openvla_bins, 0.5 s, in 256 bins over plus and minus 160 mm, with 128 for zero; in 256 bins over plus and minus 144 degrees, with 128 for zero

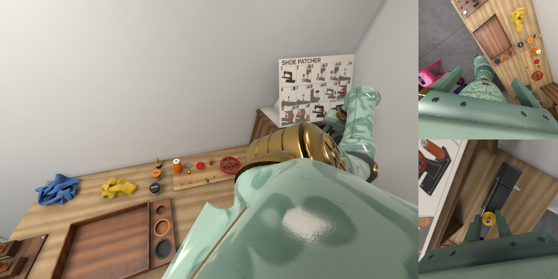R 559 -23 656, 13 57 81, 81 41 -41, 31. L -336 18 105, 0 74 67, 50 -58 64, 110. Base. Head -60 42. Camera 1451, 0 -74 -67

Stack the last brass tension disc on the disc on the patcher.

128 135 134 128 128 128 48 128 128 128 128 128 128 255 128 128 128 128 128
